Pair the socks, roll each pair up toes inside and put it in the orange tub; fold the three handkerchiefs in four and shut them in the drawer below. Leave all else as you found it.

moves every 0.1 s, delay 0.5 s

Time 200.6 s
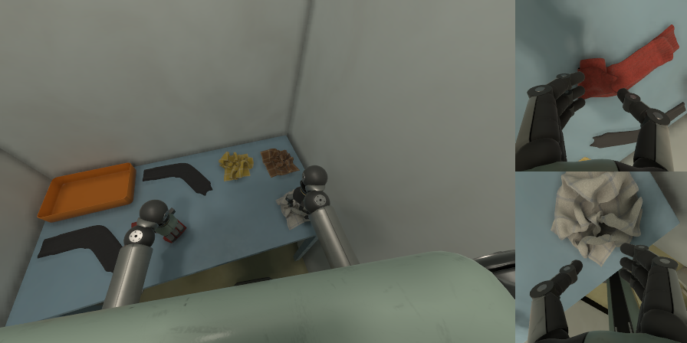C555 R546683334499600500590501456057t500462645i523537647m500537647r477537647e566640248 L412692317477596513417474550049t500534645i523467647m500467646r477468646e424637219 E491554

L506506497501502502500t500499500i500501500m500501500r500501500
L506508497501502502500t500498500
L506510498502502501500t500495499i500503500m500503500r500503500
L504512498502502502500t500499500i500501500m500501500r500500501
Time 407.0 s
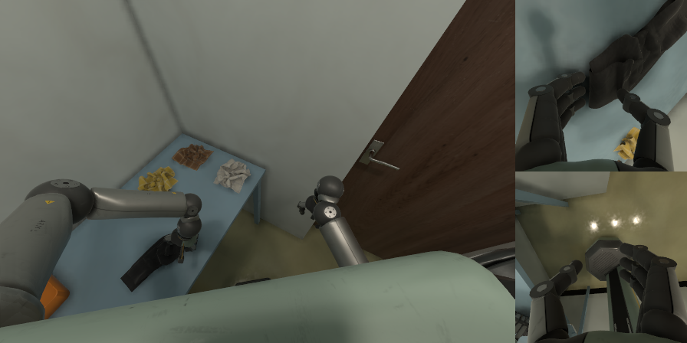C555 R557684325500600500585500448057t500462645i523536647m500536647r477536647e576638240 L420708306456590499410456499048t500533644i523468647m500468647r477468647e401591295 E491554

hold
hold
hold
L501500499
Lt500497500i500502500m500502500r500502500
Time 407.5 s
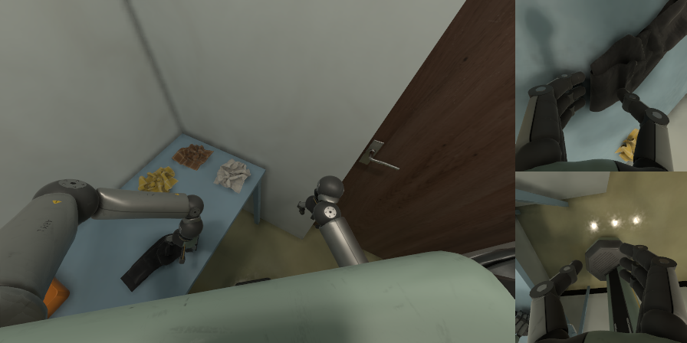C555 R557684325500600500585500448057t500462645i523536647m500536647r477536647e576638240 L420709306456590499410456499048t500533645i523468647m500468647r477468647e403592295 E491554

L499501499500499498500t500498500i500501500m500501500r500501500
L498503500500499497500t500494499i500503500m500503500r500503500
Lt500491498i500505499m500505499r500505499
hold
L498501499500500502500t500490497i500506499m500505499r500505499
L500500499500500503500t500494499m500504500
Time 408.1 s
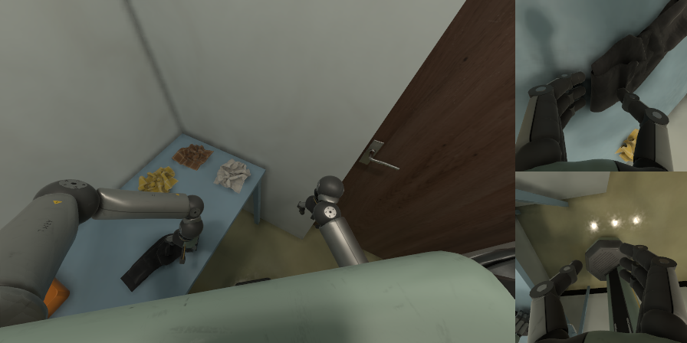C555 R557684325500600500585500448057t500462645i523536647m500536647r477536647e576638240 L421710306456590499410456499046t500533645i523469647m500469647r477469647e403593295 E491554

L501499499501500504500t500494499i500505500m500504500r500504500
L501500499500500505500t500494499i500505500m500505500r500505500
L500501498500500506500t500494499r500505500
L501501498500500506500t500495499i500504500m500505500r500505500
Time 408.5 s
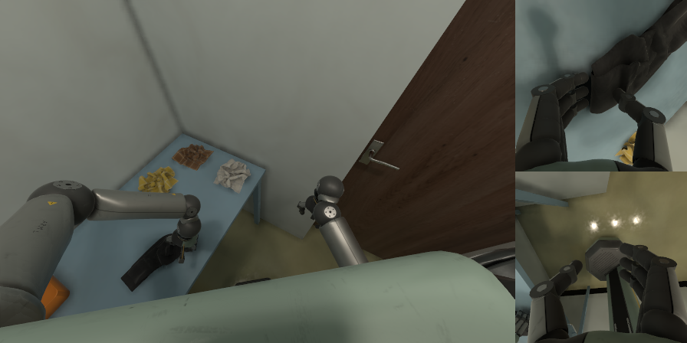C555 R557684325500600500585500448057t500462645i523536647m500536647r477536647e576638240 L420711306458591499409458498035t500526644i523473646m500473646r477473646e401592294 E491554

L501501499500500508500t500495499i500504499m500504499r500504499
L501502499500500510500t500496499i500504499m500504499r500504499
L501502499500500512500t500496500i500504500m500503500
L501501499500500513500m500502500r500502500
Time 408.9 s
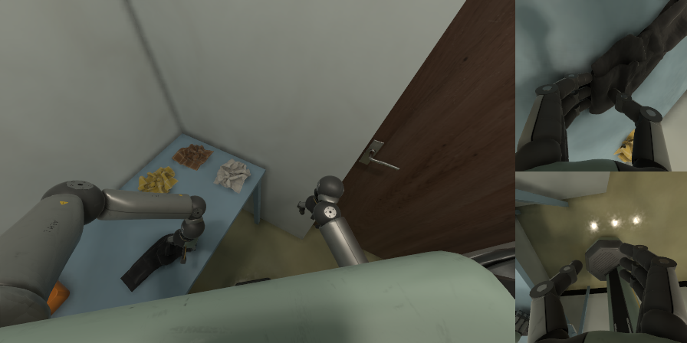C555 R557684325500600500585500448057t500462645i523536647m500536647r477536647e576638240 L420711306453588499412453498024t500519643i523478646m500477646r477478646e405594295 E491554

L501501499500500509500t500497499i500502500m500502500r500502500
L499501499t500496499i500502500m500502500r500502501
Li500502500
Lm500501501
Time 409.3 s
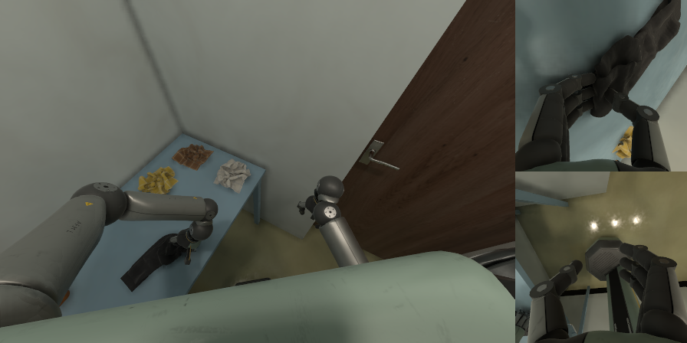C555 R557684325500600500585500448057t500462645i523536647m500536647r477536647e576638240 L420711306441581499419441498012t500514642i523484645m500484645r477484645e414599297 E491554

Lt500497500i500502500m500502501r500501500
L499500499500500501500m500502500r500502500
Lt500496500i500502500
L499500499t500496499i500502500m500503500r500502500
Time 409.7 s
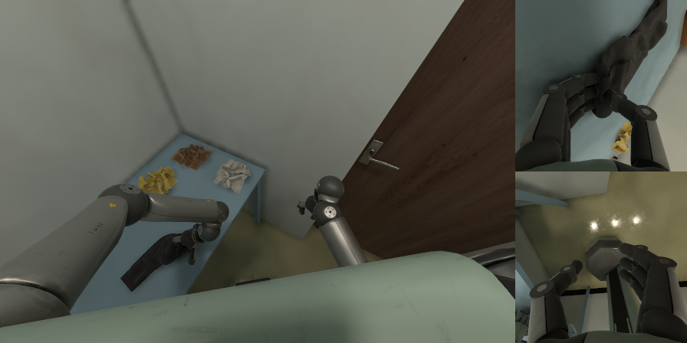C555 R557684325500600500585500448057t500462645i523536647m500536647r477536647e575638240 L420711306433574499426433498006t500511641i523487645m500487644r477487645e424602299 E491554

Li500502500r500502500e503497503
Lt500495498i500502499m500504499r500503499
Li500502500
Lr500502500
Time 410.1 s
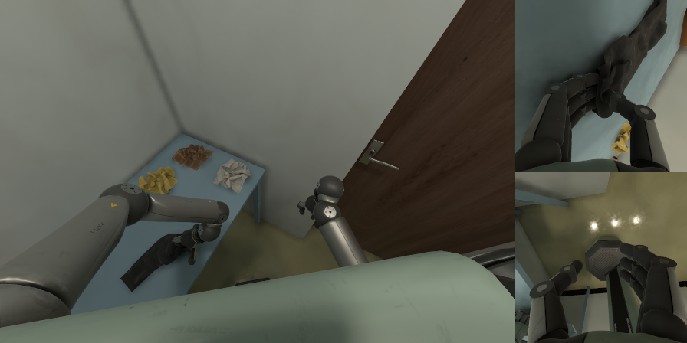C555 R557684325500600500585500448057t500462645i523536647m500536647r477536647e576638240 L420711306433574499426433498004t500510642i523488645m500488645r477489645e425602299 E491554

Li500502500
Lm500504499
L500499499
L499498499500499497500t500495498r500502499
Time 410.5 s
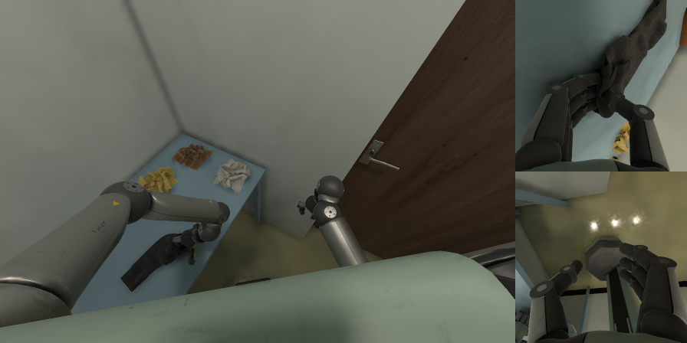C555 R557684325500600500585500448057t500462645i523535647m500536647r477536647e576638240 L420711306433574499426433498003t500509642i523490645m500488646r477491645e426601300 E491554

L498496499500499493500
L497494499501498490500t500495498
L497492499501497488500m500505499r500501500
L497491499500497485500i500502499
L497491499501497484500
L496492498501497484500m500506498
L496492498501496484500
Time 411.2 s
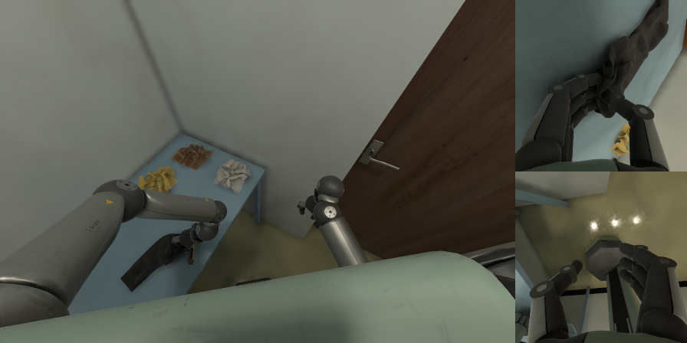C555 R557684325500600500585500448057t500462645i523536647m500536647r477536647e575638240 L420711306435576498424435498003t500509642i523491645m500488646r477492645e421599300 E491554

L495492497502495484500
L495493497503495485500e462482476
L494494497503494485500e465484473
L494494497503494484500e467486469
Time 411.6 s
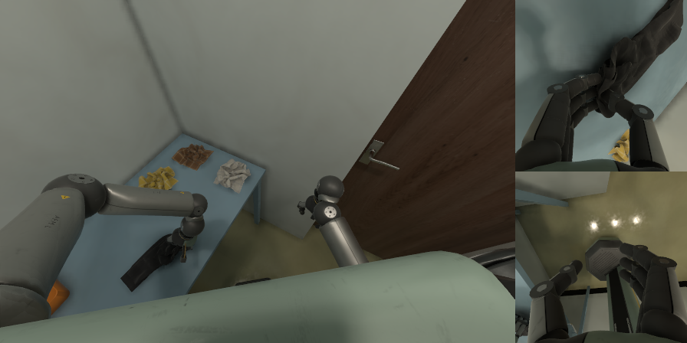C555 R557684325500600500585500448057t500462645i523536647m500536647r477536647e576638240 L419708305452587497413451494003t500508642i523491645m500487647r477492645e404590297 E491554

L494494496503494484500t500495499
L493496496503495485500
L493497496503495485500
L493498496503494485500t500495498i500502500r500502500
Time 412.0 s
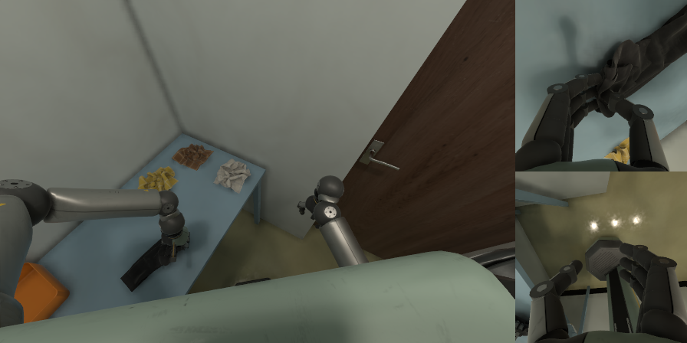C555 R557684325500600500585500448057t500462645i523536647m500536647r477536647e576638240 L418705305474596497404473487003t500508642i523492645m500487647r477492645e386582287 E491554

L493498496504494485500m500507498
L493499496506493486500t500495498
L493500495506493486500t500494498i500503499r500502499
L492500495506493486500m500508497
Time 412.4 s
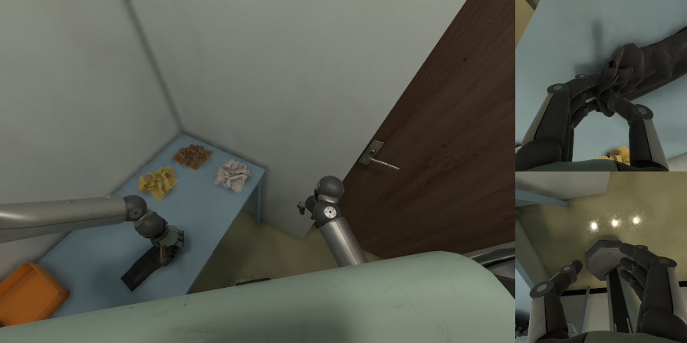C555 R557684325500600500585500448057t500462645i523536647m500536647r477536647e576638240 L416703303500600500403500477002t500508643i523492645m500487647r477492645e373577274 E491554

L493500495506493487500r500502499
L493500495506493486500
L493500495506493486500
L491501494506493487500
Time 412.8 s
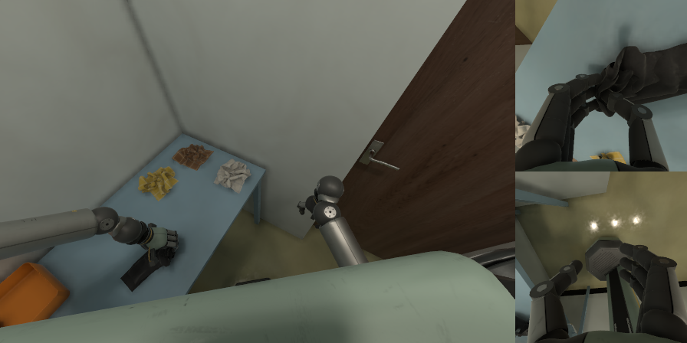C555 R557684325500600500585500448057t500462645i523536647m500536647r477536647e576638240 L413702302521597508408522469002t500507643i523492645m500487647r477493645e365575260 E491554

L492501494507492487500
L492502493507492487500
L491503493508492488500
L490505493508491489500
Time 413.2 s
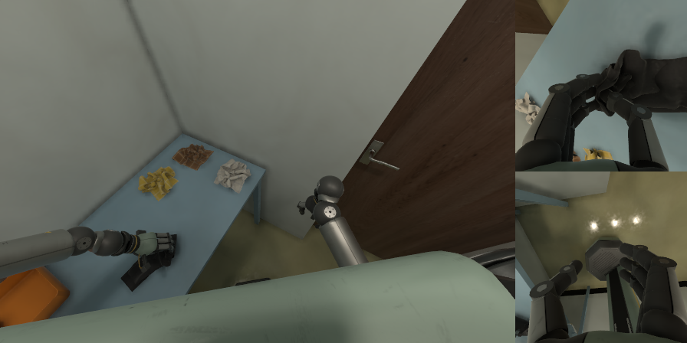C555 R557684325500600500585500448057t500462645i523536647m500536647r477536647e576638240 L411703301537591518417541463002t500507643i523493645m500487647r477493645e362575249 E491554

L490507492508490489500
L490508491508491490500
L491508491505492494500
L492506493502493498500
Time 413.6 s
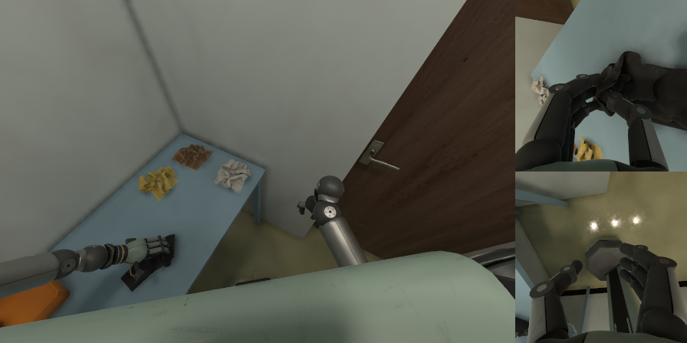C555 R557684325500600500585500448057t500462645i523536647m500536647r477536647e576638240 L407703299554578533434563459002t500506643i523493645m500487647r477494645e361577242 E491554

L495504495500495500500
L497503495500497500500
L499502497500498500500
hold
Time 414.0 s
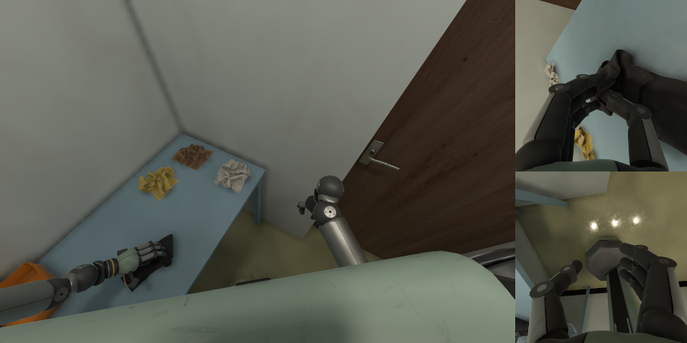C555 R557684325500600500585500448057t500462645i523536647m500536647r477536647e576638240 L402706296560564549451577460002t500506643i523493645m500487647r477494645e363585237 E491554

hold
hold
hold
hold
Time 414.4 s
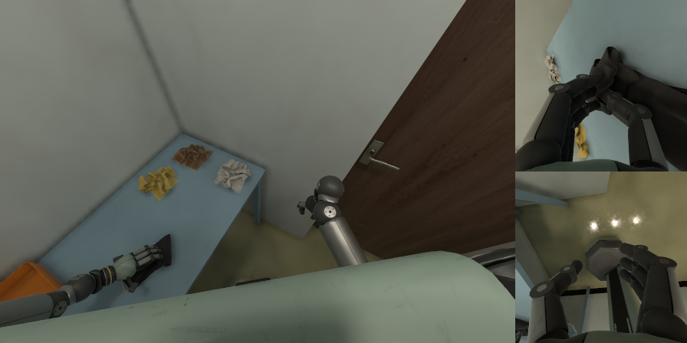C555 R557684325500600500585500448057t500462645i523536647m500536647r477536647e576638240 L399708294557562554455579457002t500506643i523493645m500487647r477494645e365588235 E491554

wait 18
L500499498500498501500
L499498496500497501500
L500497494501495500500e499498498
L500497493501494500500
L499498492500493500500
L499499491500493500500
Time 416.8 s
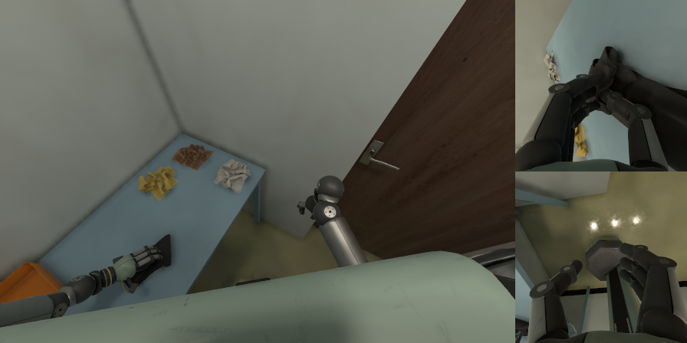C555 R557684325500600500585500448057t500462645i523536647m500536647r477536647e576638240 L398709294556562555456579457002t500506643i523493645m500487647r477494645e365588235 E491554

L499500492501494500500
L499500493501495501500
L499501495500496501500
L500500497499497500500
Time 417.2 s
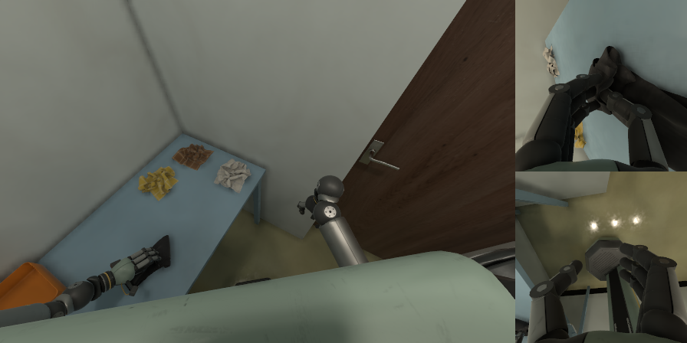C555 R557684325500600500585500448057t500462645i523536647m500536647r477536647e576638240 L398708291551562559459579454002t500507643i523493645m500487647r477494645e364587234 E491554

L501500498496498502500
L502499499493500506500
L502498500491500507500
L502498500490500507500
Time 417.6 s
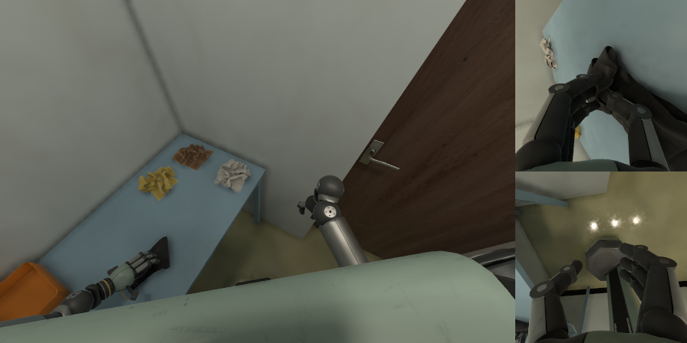C555 R557684325500600500585500448057t500462645i523536647m500536647r477536647e576638240 L397708289546562564463579451002t500507643i523493645m500487647r477494645e364588231 E491554

L501498500488500508500t500497499i500501500m500507498r500500501
L500497500486500510500t500502501i500498501m500504499r500497501
L501497499485500510500t500508501i500494501m500500499r500493501
L501498498486500510500t500506501i500497501m500502499r500495501
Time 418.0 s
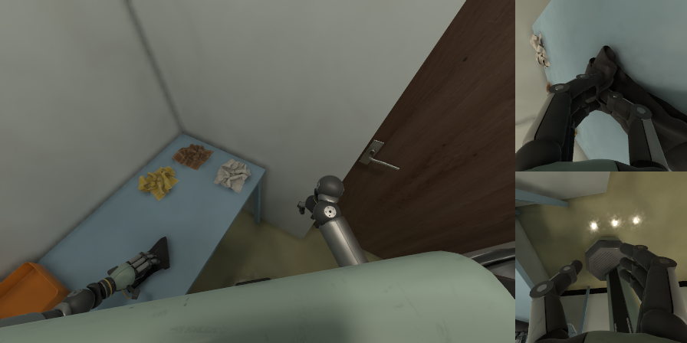C555 R557684325500600500585500448057t500462645i523536647m500536647r477536647e576638240 L397709288542567561461574445002t500507643i523493645m500487647r477494645e363585231 E491554

L500498497487500509500t500509501i500494501m500498499r500493501
L499498497487500509500t500505501m500499500r500497501
L499499497488501508500t500505500i500493500m500496499r500495500
L500500497490500507500t500501500i500496500r500498500
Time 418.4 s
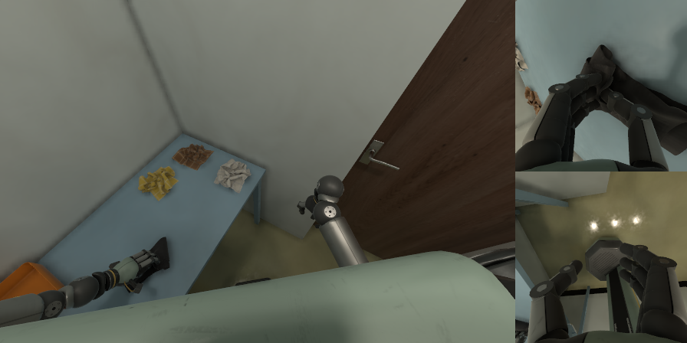C555 R557684325500600500585500448057t500462645i523536647m500536647r477536647e576638240 L396708288531583546452555432003t500508644i523491646m500487647r477492646e361577231 E491554

L499500497491500506500t500504500i500493500m500495500r500496500
L499499497492500506500t500502500i500496500m500498501r500498500
L500496497493500505500t500505500i500493500m500496501r500495500
L501492498493500505500t500507500i500491499m500494500r500493500
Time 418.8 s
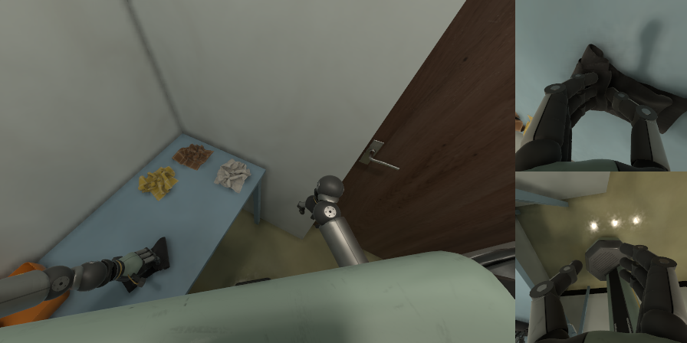C555 R557684325500600500585500448057t500462645i523536647m500536647r477536647e576638240 L396708287519594528446534423013t500516645i523485647m500486647r477486647e360574234 E491554

L504486502492500506500t500510500i500489499m500491500r500490500
L507482507490500507500t500501500i500502500m500499500r500499500
L510480512488500508500t500502500i500502501m500498500r500498500e508504535
L511481514488500509500t500502500i500503501m500498500r500499500
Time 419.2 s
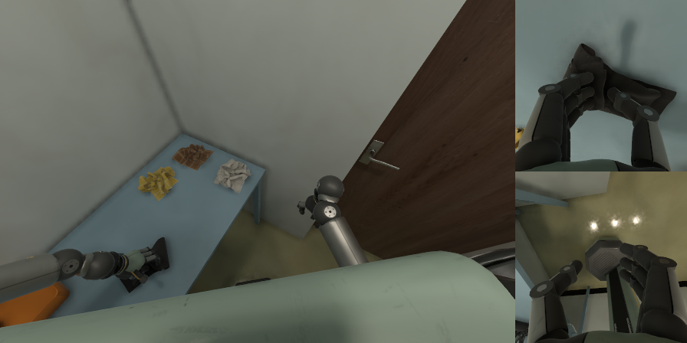C555 R557684325500600500585500448057t500462645i523536647m500536647r477536647e576638240 L394708285510598516444519419020t500519645i523479647m500482647r477483647e360575237 E491554

L507488510492500506500
Lm500498500r500498500
L501499498
hold
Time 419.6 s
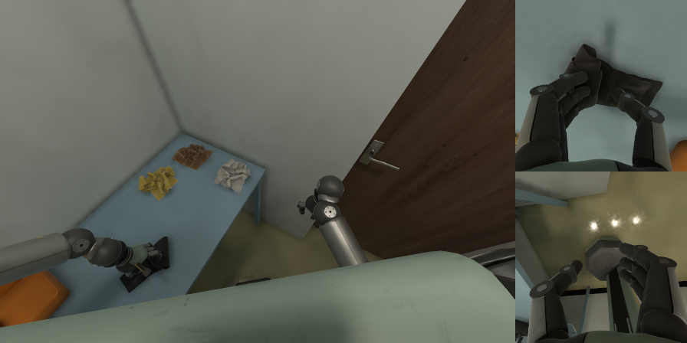C555 R557684325500600500585500448057t500462645i523536647m500536647r477536647e576638240 L396702287501600503443503418032t500526645i523473646m500476647r477476647e361575243 E491554

hold
hold
hold
hold
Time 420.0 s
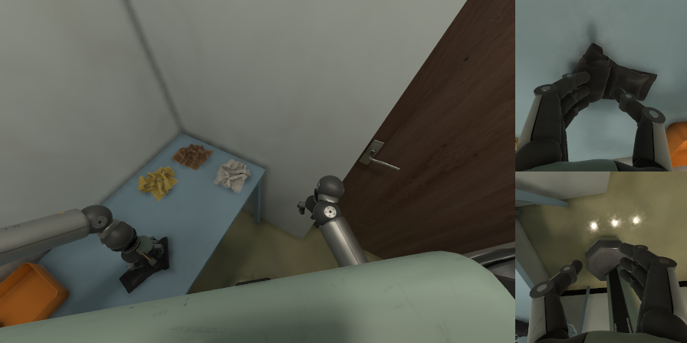C555 R557684325500600500585500448057t500462645i523536647m500536647r477536647e576638239 L397698289495600493443491418036t500527645i523474647m500474647r477474647e363577253 E491554

hold
hold
hold
hold
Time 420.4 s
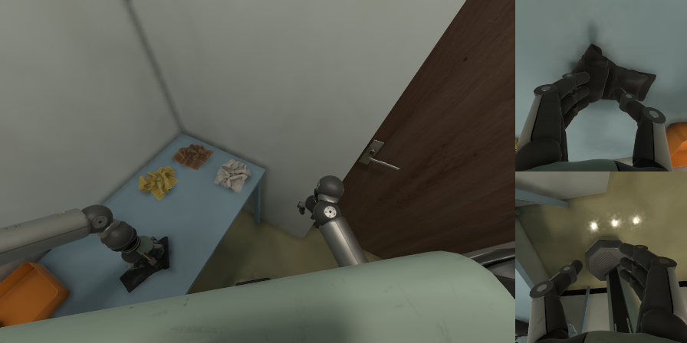C555 R557684325500600500585500448057t500462645i523536647m500536647r477536647e576638240 L398698290495600493443491418036t500528645i523474647m500474647r477474647e364577254 E491554

hold
L501499500500500501500
L502499502499502502500t500503500i500496500m500497500r500497500
L504499505498505502500t500507500i500493500m500493500r500493500
L506500508497508504500t500508500i500492500m500492500r500492500
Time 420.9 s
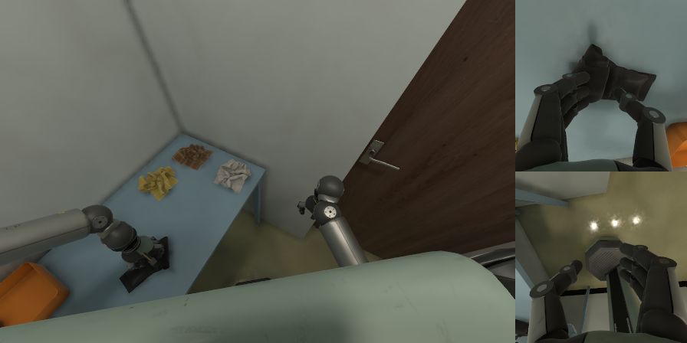C555 R557684325500600500585500448057t500462645i523536647m500536647r477536647e576638240 L398698290495600493443491418036t500528645i523474647m500474647r477474647e364577254 E491554

L507501510496510505500
L507502511496512505500
L508502511496513506500
L507503509495513506500
L507504508495513506500
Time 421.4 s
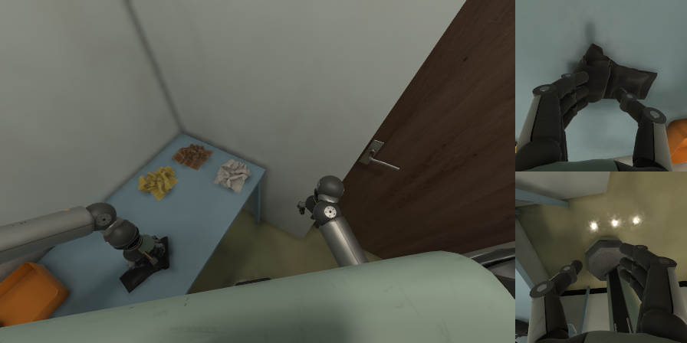C555 R557684325500600500585500448057t500462645i523536647m500536647r477536647e576638240 L398698291493599492441490420039t500529645i523473647m500473647r477473647e365578256 E491554

L506505507496513506500
L505506506496513506500
L504506505495513506500
L504507504496512506500m500501500
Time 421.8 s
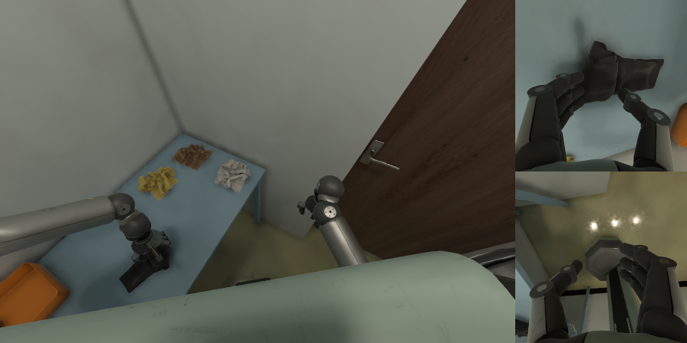C555 R557684325500600500585500448057t500462645i523536647m500536647r477536647e576638240 L401699296483598488428479433052t500536645i523466647m500466647r477466647e371581267 E491554

L503508502496512506500e520507519
L502508500496510506500
L502508500498506504500
L501510498499502502500
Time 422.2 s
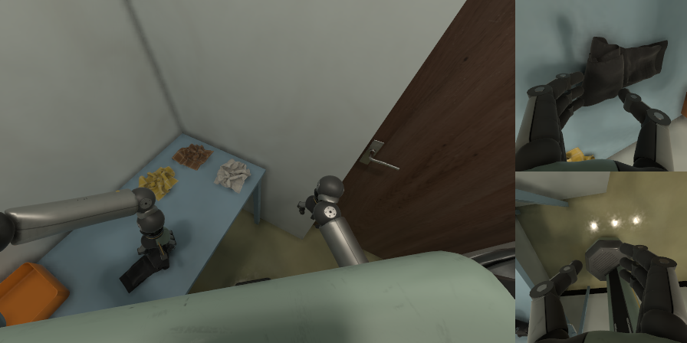C555 R557684325500600500585500448057t500462645i523536647m500536647r477536647e576638240 L403702299472595486419468450052t500536645i523466647m500466647r477466647e378585276 E491554

L500508498500500501500
L500506499500500501500
hold
L501500499
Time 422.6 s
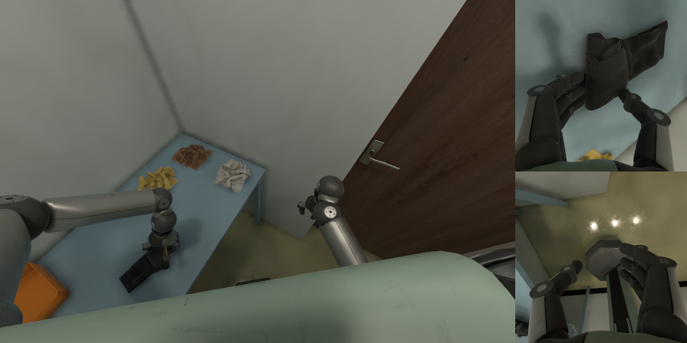C555 R557684325500600500585500448057t500462645i523536647m500536647r477536647e576638240 L403705300462591485415460466052t500536645i523466647m500466647r477466647e387589284 E491554

hold
hold
hold
hold
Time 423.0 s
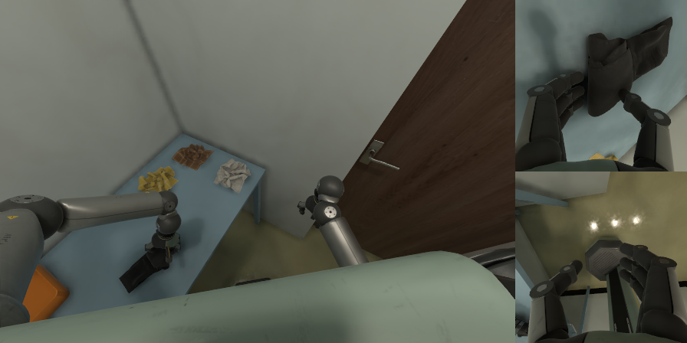C555 R557684325500600500585500448057t500462645i523536647m500536647r477536647e576638240 L404709300459590485416456469052t500536645i523466647m500466647r477466647e390592285 E491554

hold
L499499499
hold
hold
L501499500
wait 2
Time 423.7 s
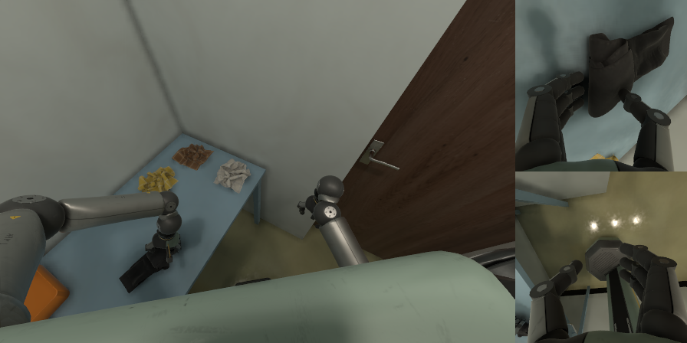C555 R557684325500600500585500448057t500462645i523536647m500536647r477536647e576638240 L404709300459590485416456469052t500536645i523466647m500466647r477466647e390592285 E491554

hold
hold
hold
L500500499
hold
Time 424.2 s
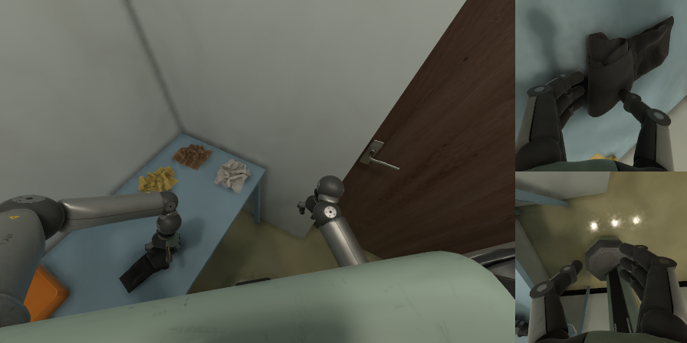C555 R557684325500600500585500448057t500462645i523536647m500536647r477536647e576638240 L403709300459590485416456469052t500536645i523466647m500466647r477466647e390592285 E491554

Lt500497500i500504500m500503500r500503500
L500501499500500499500i500502500m500502500r500502500
L500502498t500499500m500501500r500501500
Lt500496500i500503500m500504500r500503500
L500501498500500501500t500495500i500506500m500505500r500505500
L499501499500500502500t500495500m500505500
L500500499499500503500t500494500i500506500m500505500r500505500
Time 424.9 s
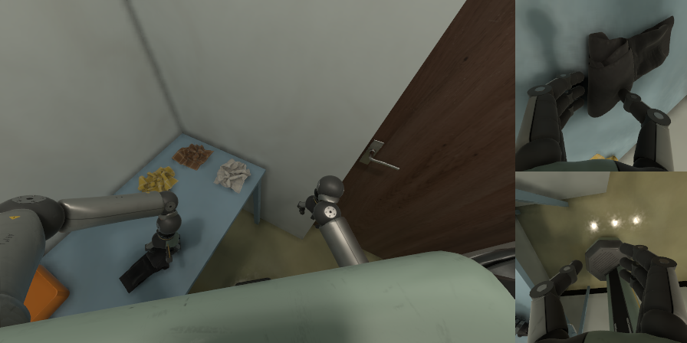C555 R557684325500600500585500448057t500462645i523536647m500536647r477536647e576638240 L403709300459590485415456469050t500535645i523467647m500467647r477467647e390592285 E491554

L500500499498500504500t500494500i500506500m500505500r500505500
L500500499498500506500t500494500i500506500m500505500r500505500
L501501499498500507500t500494500i500506500m500505500r500505500
L501501499497500507500t500494500i500506500m500505500r500505500
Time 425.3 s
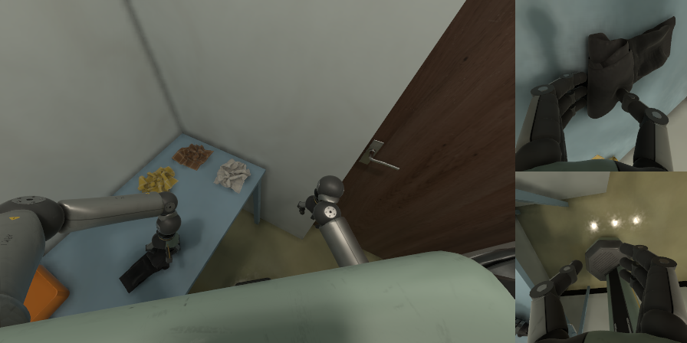C555 R557684325500600500585500448057t500462645i523536647m500536647r477536647e576638240 L403710300459590485416456469042t500532645i523472647m500472647r477471646e389592285 E491554

L501501498497500508500t500494500i500506500m500505500r500504500
L501502498496500511500t500494500i500506500m500505500r500504501
L502502499495500513500t500494499i500505499m500505500r500504500
L502501499496500512500t500493499i500506499m500505500r500504500
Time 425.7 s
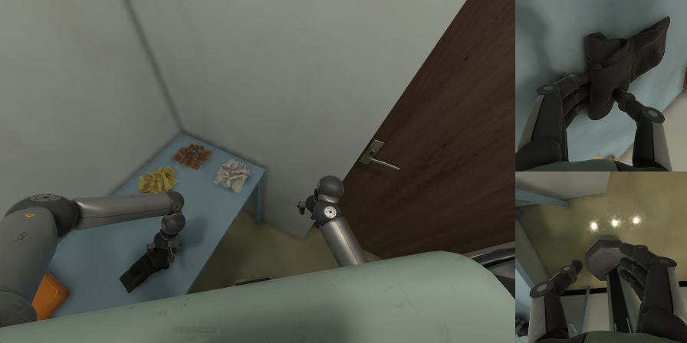C555 R557684325500600500585500448057t500462645i523536647m500536647r477536647e576638240 L403710300452586483419449471031t500526645i523478647m500477647r477476646e394594287 E491554

L500500499498500507500t500493499i500506499m500505500r500504500
L499500499m500505500r500503501
Lt500494500i500505500m500505500r500503501
Lt500499499i500505500m500506499r500504500
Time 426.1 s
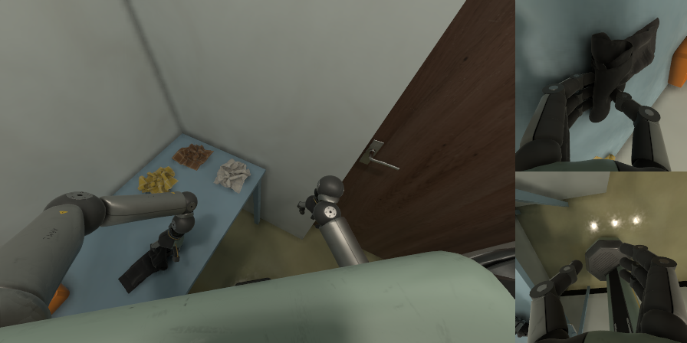C555 R557684325500600500585500448057t500462645i523536647m500536647r477536647e576638240 L403711300443579479426439473021t500521646i523483647m500482646r477482646e404599291 E491554

Li500505500m500507499r500506500
Li500506499m500507499r500506499
Lt500497499i500507500m500507500r500506500
Lt500497499m500507499r500506499
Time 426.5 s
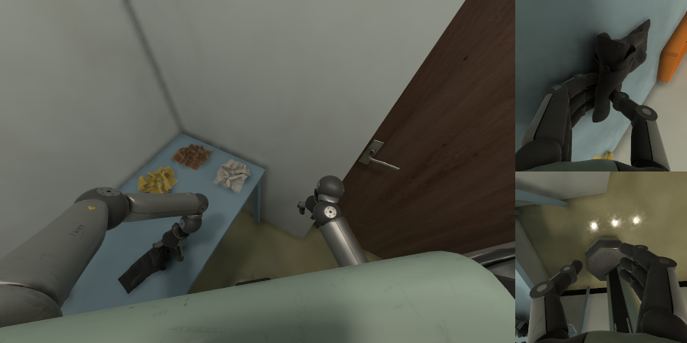C555 R557684325500600500585500448057t500462645i523536647m500536647r477536647e576638240 L403711300434572476433430475013t500517646i523489647m500487647r477487647e414601295 E491554

Li500507499m500508499r500506500
Lm500509499r500506500
L499500499t500492498m500505498r500502499
Lt500487495i500506497m500507496r500504497
